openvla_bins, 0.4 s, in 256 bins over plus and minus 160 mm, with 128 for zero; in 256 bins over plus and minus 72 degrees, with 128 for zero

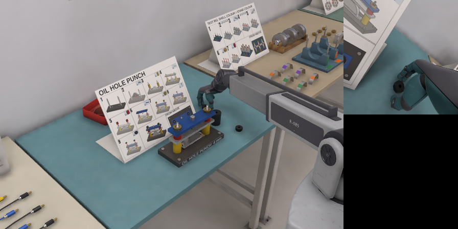R 154 -39 1860, -1 82 57, -54 -48 69, 46, tips 15 16 122, 24 77 123, 6 77 123, -9 31 78, -19 32 71. Base. Camera 1858, 0 -82 -57

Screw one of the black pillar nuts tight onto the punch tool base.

128 128 128 128 128 128 74 128 133 126 128 124 128 128 122 127 128 128 126 128 128 126 128 128 128
